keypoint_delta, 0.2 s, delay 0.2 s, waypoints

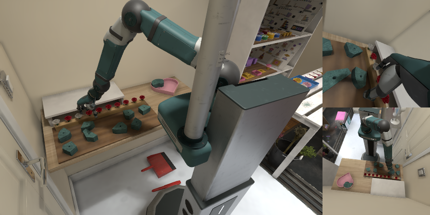R -359 634 724, 2 100 5, -96 0 27, 50, tips 15 2 124, 15 91 125, 6 43 74. Base. Camera 734, 3 61 79, 100 -6 0

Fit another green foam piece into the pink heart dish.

R489511484505501500495501498t500500500i500501500m500500499
